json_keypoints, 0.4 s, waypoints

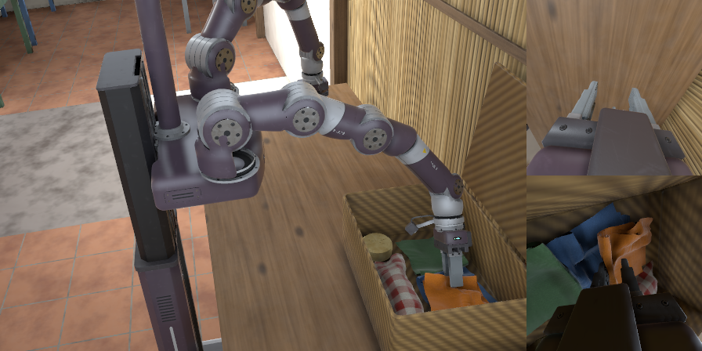R 555 -290 57, -5 -50 -86, -7 -86 51, 26. L 385 437 170, 0 -1 -100, 100 -1 0, 59. Base. Camera 29 -1181 1011, 9 83 -54, 99 -15 -8
{"right": {"points": [560.5, -229.3, 160.2, 556.5, -270.2, 45.2, 553.5, -309.5, 68.3]}, "left": {"points": [385.7, 437.5, 289.7, 424.5, 436.5, 169.5, 345.9, 437.2, 169.9]}, "base": [0.0, 0.0, 0.000]}

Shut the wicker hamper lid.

{"right": {"points": [560.9, -214.7, 167.3, 557.9, -250.4, 50.2, 554.5, -293.1, 73.4]}, "left": {"points": [385.7, 437.4, 289.8, 424.4, 436.3, 169.6, 345.8, 437.0, 170.0]}, "base": [0.0, 0.1, 0.000]}
